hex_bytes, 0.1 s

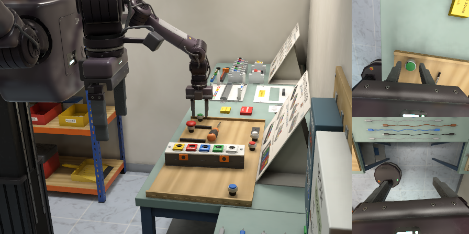R -125 283 744, 0 100 0, -14 0 -99, 110. L 76 670 1798, 0 100 0, 98 0 -18, 44. Base. Camera 711, -1 35 94, 100 4 0

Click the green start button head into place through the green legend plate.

8008008008008008000008088008018008008009A6800800800
